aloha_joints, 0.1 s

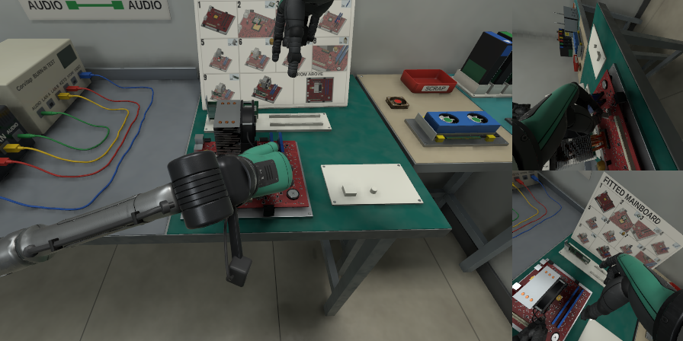R joints 115 27 -83 72 87 -79 40, 641 -62 214, -20 14 -97, 97 17 -18, 67, tips 15 -8 124, 15 103 125, 6 44 74, -10 41 66, -21 39 60. L joints 65 33 -67 126 22 -72 -5, 502 -16 52, 65 20 -74, -30 95 -1, 0, tips 11 -45 121, 17 -53 124, 7 -45 63, -10 -43 56, -22 -42 51. Torso joints 160. Base. Camera 189 -2 401, 70 -2 -72, -2 -100 0
[1.137, 0.583, -1.164, 2.207, 0.384, -1.260, -0.083, 0.00, 0.011, -0.045, 0.121, 0.017, -0.053, 0.124, 0.007, -0.045, 0.063, -0.010, -0.043, 0.056, -0.022, -0.042, 0.051, 2.014, 0.477, -1.441, 1.259, 1.521, -1.373, 0.702, 0.69, 0.015, -0.008, 0.124, 0.015, 0.103, 0.125, 0.006, 0.044, 0.074, -0.010, 0.041, 0.066, -0.021, 0.039, 0.060, 0.160, 0.000, 0.000, 0.000]

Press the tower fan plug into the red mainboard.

[1.146, 0.580, -1.157, 2.205, 0.406, -1.273, -0.089, 0.00, 0.015, -0.039, 0.123, 0.017, -0.054, 0.124, 0.007, -0.044, 0.066, -0.010, -0.042, 0.060, -0.022, -0.042, 0.053, 2.016, 0.476, -1.440, 1.258, 1.522, -1.374, 0.701, 0.70, 0.015, -0.009, 0.124, 0.015, 0.103, 0.125, 0.006, 0.044, 0.074, -0.010, 0.041, 0.065, -0.022, 0.039, 0.059, 0.160, 0.000, 0.000, 0.000]
